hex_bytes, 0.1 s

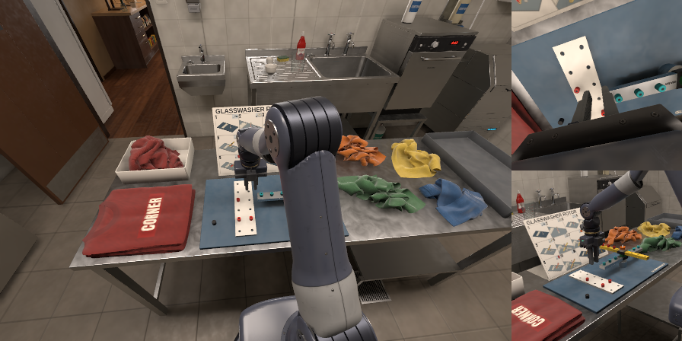R -17 611 523, 1 100 0, 100 -1 9, 22. Base. Head -6 45. Camera 706, 0 71 71, 100 0 0

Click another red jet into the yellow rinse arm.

7EA758862800800800CDE800800800800800
